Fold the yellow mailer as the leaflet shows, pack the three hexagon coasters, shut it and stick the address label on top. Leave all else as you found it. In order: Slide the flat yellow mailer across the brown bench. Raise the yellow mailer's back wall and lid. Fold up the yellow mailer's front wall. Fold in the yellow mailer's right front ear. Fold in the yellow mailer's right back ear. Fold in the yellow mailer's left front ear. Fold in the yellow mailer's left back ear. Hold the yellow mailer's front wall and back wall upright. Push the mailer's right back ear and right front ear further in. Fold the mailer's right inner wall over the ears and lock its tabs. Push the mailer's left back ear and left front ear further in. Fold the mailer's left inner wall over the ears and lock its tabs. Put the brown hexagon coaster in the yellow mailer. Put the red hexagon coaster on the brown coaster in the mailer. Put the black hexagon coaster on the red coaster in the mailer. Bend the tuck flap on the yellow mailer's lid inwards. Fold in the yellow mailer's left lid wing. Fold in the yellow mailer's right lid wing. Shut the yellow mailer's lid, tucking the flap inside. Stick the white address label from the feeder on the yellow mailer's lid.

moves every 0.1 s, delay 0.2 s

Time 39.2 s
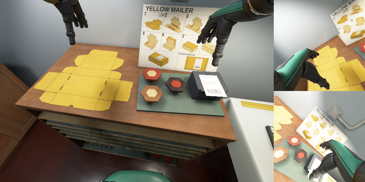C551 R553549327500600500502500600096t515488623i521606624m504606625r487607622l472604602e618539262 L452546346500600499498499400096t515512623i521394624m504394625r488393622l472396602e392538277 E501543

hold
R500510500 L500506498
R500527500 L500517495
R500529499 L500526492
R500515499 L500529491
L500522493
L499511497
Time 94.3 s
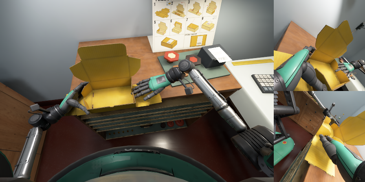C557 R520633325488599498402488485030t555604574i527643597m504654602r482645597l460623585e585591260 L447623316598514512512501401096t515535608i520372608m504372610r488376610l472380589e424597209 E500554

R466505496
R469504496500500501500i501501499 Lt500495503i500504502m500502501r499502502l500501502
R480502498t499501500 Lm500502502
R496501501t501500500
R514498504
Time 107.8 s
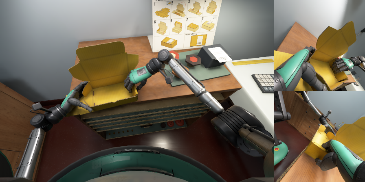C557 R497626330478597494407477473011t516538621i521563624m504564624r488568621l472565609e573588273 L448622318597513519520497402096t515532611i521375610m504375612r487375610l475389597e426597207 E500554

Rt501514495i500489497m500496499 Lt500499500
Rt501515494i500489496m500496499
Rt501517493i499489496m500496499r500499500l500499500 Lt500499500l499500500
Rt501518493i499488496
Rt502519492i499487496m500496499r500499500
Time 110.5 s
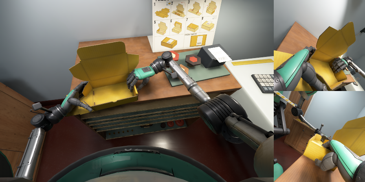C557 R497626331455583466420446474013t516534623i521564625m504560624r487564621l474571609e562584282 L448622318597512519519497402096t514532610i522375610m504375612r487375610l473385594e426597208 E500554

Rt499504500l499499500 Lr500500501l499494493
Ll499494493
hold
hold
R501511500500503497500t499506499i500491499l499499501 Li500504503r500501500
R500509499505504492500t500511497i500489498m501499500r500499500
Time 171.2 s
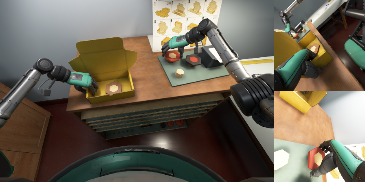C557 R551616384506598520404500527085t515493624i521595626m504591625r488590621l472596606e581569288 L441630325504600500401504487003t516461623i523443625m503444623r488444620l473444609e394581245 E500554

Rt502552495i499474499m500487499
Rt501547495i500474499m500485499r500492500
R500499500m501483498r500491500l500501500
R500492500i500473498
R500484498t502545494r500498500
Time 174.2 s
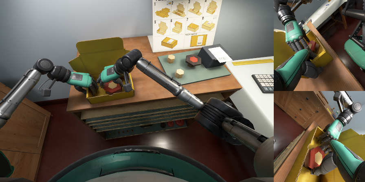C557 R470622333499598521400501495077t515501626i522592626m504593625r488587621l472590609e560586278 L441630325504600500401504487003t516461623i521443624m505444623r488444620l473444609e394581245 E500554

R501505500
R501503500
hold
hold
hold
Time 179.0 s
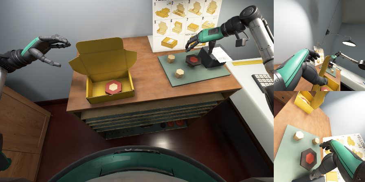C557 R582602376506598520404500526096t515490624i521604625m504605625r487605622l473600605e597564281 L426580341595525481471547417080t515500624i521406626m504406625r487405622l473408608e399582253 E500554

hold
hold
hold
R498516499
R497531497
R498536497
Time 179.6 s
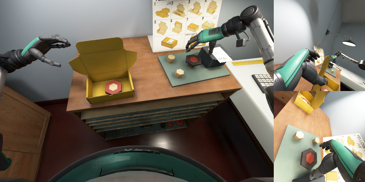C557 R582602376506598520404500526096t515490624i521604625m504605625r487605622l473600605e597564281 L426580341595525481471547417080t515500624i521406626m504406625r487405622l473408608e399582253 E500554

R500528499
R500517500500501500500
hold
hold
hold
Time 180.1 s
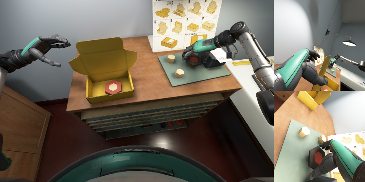C557 R581616375506598520404500527096t515490624i521604625m504605625r487605622l473600605e595568280 L426580341595525481471547417080t515500624i521406626m504406625r487405622l473408608e399582253 E500554

hold
Rt500505501i500497501m500497500r500497500l500496502
Rt500508501i500495501m500495500r500495500l500495503
Rr500495500l500495502
Rt499505500i500496500m500495500r500495500l500496502
Rt499504500i500497500m500495500r500495500l500497501
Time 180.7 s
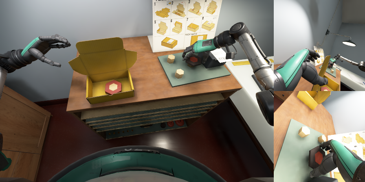C557 R581616375506598520404500527090t516496625i521600626m504601625r487601621l473595607e595568280 L426580341595525481471547417080t515500624i521406626m504406625r487405622l473408608e399582253 E500554

Rt500504500i500497500m500495500r500495500l500493502
Rt500504500i500497500m500495500r500495500l500492501
Rt500499500i500502500m500499500r500495500l500493501
Rt500517501i499493501m500496500r500497500l500506499
Rt501536497i499483501m500491500
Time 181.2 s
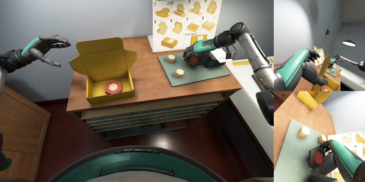C557 R581616375506598520404500527081t515500624i521596626m504595625r488594621l473585609e595568280 L426580341595525481471547417080t515500624i521406626m504406625r487405622l473408608e399582253 E500554

R500499499t503550491i499474500m500486499r500493500l500507498
R500492500r500492500
R498483498i500473500m501483499r500492500l500501500
R490473490500498500500t502546490i500472500r500499500
R479469478500497501500
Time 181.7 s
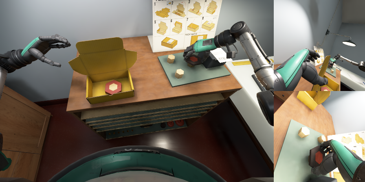C557 R581614375506598520404500527077t516504625i521596626m504596625r487590621l473590609e595568280 L426580341595525481471547417080t515500624i521406626m504406625r487405622l473408608e399582253 E500554

R469474469500496501500
R462482464500495501500
R457490463500495500500r500498501
R454493466499495501500e507507483
R450496472499494501500t501546491r501497500
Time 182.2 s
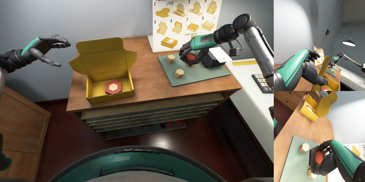C557 R568602362505598521402500521077t516505625i521596626m504596625r487590621l473593608e602571271 L426580341595525481471547417080t515500624i521406626m504406625r487405622l473408608e399582253 E500554

R447498477499494501500r501494500
R445500480500494501500
R445501481500495501500r500495500
R445501482500495501500
R446501482500495500500
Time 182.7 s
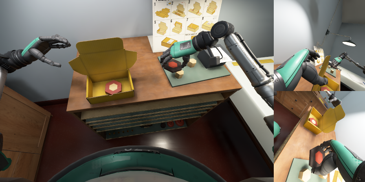C557 R542602349503598521401500511077t515504625i522596626m504596625r488590622l473593608e601575267 L426580341595525481471547417080t515500624i521406626m504406625r487405622l473408608e399582253 E500554

R446501482500495500500
R445502482500495500500
R445502482500495501500
R445502482500496501500
R446503483500496501500
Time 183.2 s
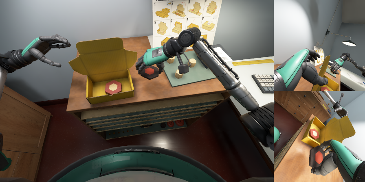C557 R513603340501598521400501503077t515504625i521596626m504596625r487590621l473593608e590580272 L426580341595525481471547417080t515500624i521406626m504406625r487405622l473408608e399582253 E500554

R446504485500497500500
R445505489500497500500
R445508493500497500500
R450518498
R459528501501499501500
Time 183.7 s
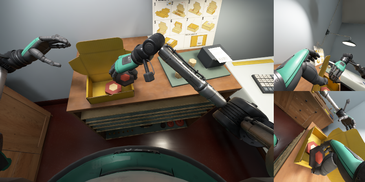C557 R485606332500598520400501497077t515504625i521596626m504596625r487590621l473593608e574584278 L426580341595525481471547417080t515500624i521406626m504406625r487405622l473408608e399582253 E500554

R475533502
R489532502
R498525502
R500516500
R500511500
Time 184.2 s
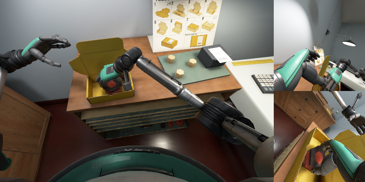C557 R470620333499598520400500496077t515504625i521596626m504596625r487590621l473593608e561585279 L426580341595525481471547417080t515500624i521406626m504406625r487405622l473408608e399582253 E500554

R501510500
R501508500m500483499r501498501
Rr501499501
hold
Rr501496501
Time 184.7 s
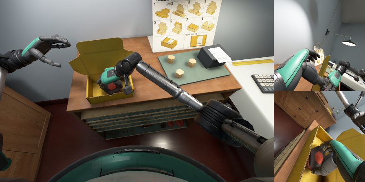C557 R470623334499598522400500496077t514504625i522596626m504596625r487591621l473593608e560587278 L426580341595525481471547417080t515500624i521406626m504406625r487405622l473408608e399582254 E500554

hold
hold
L499501501
L499501502
Rt504546491
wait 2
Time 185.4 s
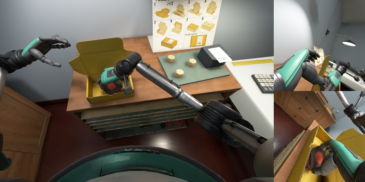C557 R469623333499597522400500496077t514504625i522596626m504596625r488591621l473593608e560587278 L425581341595525481471547417080t515500624i521406626m504406625r487405622l473408608e399582254 E500554

R502507500495500499500 L512500504t500495500i500505500m500506500r500505500l499507501
R502507500492500499500 L525500507t500489500i500510500m500511500r500511500l499512501
R502507500491500499500 L532501508t500488500i500511500m500512500r500512500l500511500
R503508499491500499500t505546491m499483499r501497501 L531501508t500489500i500511500m500512500r500512500e507506501
R503508499490500499500 L530500508t500490500i500511500m500512500r500512500l500501499e506505502
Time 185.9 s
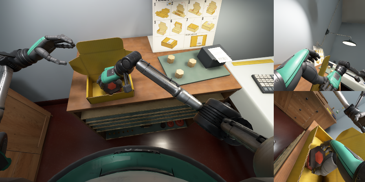C557 R469623333498598518400499496077t514504625i522596626m504596625r487591621l473593608e560586278 L432581343595525481471547417065t515493625i521413626m504414625r487413622l473418611e400584254 E500554

R502508498490500498500 L529500508501500500500t500491500i500506500m500505500r500505500l500503500
R502509498489500498500 L519499505507500501500t500497500i500505500m500504500r500505500
R503510498490500498500 L507499502514500503500t500497500i500503500m500502500
R503510497492500498500t507546491i498472500r501498502 L500498500518500504500t500497499i500504499
Rt505547490i499474500m501484499r501499502 L499499500518500504500t501485497i500509498m500505499
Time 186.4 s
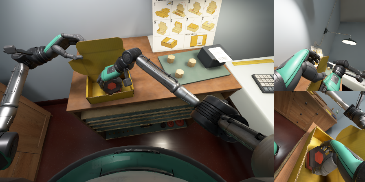C557 R469622333498600506400498496077t513505625i522596626m504597626r487591620l473593608e557585280 L445580346594528482470552420041t515481625i521425626m504426625r487425622l473424609e404586255 E500554

L499499500518500504500t500498500i500502500m500501500
L500499499518500504500t500503501i500498501m500499500
L500498498519500504500
R502510497496499497500 L500499498519500504500
L500499498519500504500t500501500
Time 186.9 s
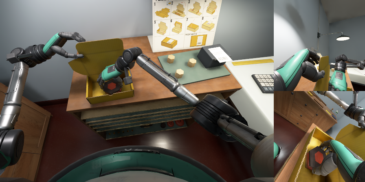C557 R469622333497600503400497496077t513505625i522596626m504597626r487592619l473593608e556584281 L445580346592539493465573441034t515477624i521429625m504428625r487427622l473424609e407587257 E500554

L500499497518500504500
L501499497518500504500
L501500497519500504500e501501499
L500500497519500504500t497499500
L500501496519501504500i501500499
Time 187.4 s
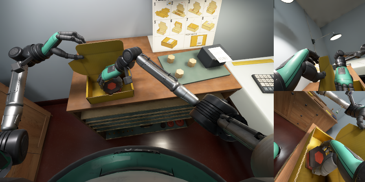C557 R469622333497600503400498496077t513505625i522596626m504597626r487592619l473593608e556584281 L445580345588546510459586471038t518480625i520427626m504427625r487427622l473424609e409589257 E500554

L501501495519501504500t495499499
L501502495519500505500t493499499
L501502495519500505500t492499499
L501502496520501504500t492499500i501500500
L501503497520501504500t495493499i501503500m500502500
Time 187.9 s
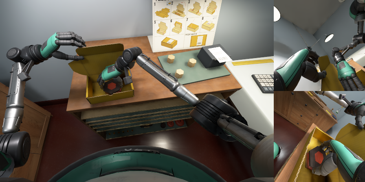C557 R469622333497600503400498496077t513505625i522596626m504597626r487592619l473593608e556584281 L445580343585547524452588497037t520478624i520426625m504427625r487427622l473424609e410590256 E500554

L501504497520501505500t496488497i501506499m500504499
L501504497520501505500t496486497i501508499
L501504497519501504500t495493498i501507499
L501504497519501504500t494498500i501505500m500499500
L501505497519501505500t494501500i501504500
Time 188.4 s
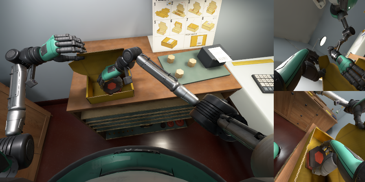C557 R470622333497600503400498496077t513505625i522596626m504597626r487592619l473593608e556584281 L446581341582542540446580526028t521471623i520426625m504431624r487427622l473424609e412592254 E500554

L501505498518501505500t494503501m500498501
L501505499516501504500t494504501i501503500e499501498
L501506499515501504500t493505501
L501508498515501505500m500499500
L501508497516501505500t493505501
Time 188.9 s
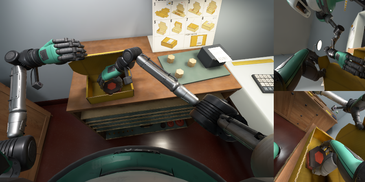C557 R469622333497600503400497496077t512505625i522596626m504597626r487592619l473593608e556584281 L446582340579533551441565548030t522472623i518426625m504429625r487427622l473424609e413593253 E500554

L502509497516501505500
L501509497515501505500
R501510498 L501509497514502504500t494504500
L501507498509502503500t494502500m500502500r500503500l499504500
Lt495503500m500499500r501500500l500501500
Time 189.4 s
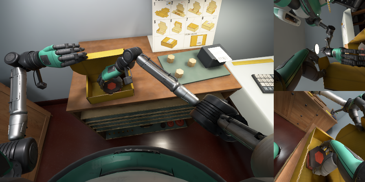C557 R469622333497600503400497496077t512505625i522597626m504598626r487593619l473593608e556584281 L446583339577523560437546563031t521474624i518429625m504428625r487427622l473424609e414594252 E500554

Lm500499500r500499500
hold
L499504501500501501500
Li502498500
Le507501503
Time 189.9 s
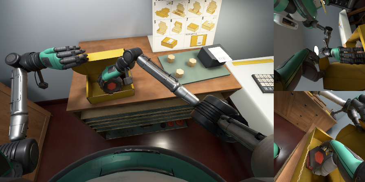C557 R469622333497600504400497496077t512505625i522596626m504597626r487593619l473593608e557585280 L446584339577521561437541566031t519475624i519430625m504427625r487427622l473425609e415594252 E500554

Le515504506
Le517504507
hold
hold
L499502501494501499500t496504500i501499500e494498498
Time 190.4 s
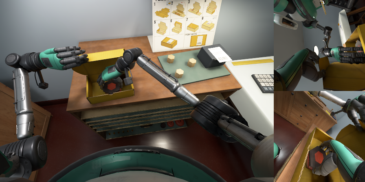C557 R469623333496600504400497496077t512505625i522596626m504597626r487593619l473593608e556585280 L446584339577521561437541566031t519474624i519429625m504427625r487427622l473425609e420596254 E500554

L499500502489500498500t496511502i501492502m500493501r500493501l499493500e488497496
R502511500 L497498502484499497500t496525502i502481503m500479502r500480502l499484499
L496497503482499496500t497532500i502471500m500471500r500472500l499474494
L496496503480498496500t498531497i502472497m500475499r501479499l500480494
L495496504480498496500t499524494r500485498
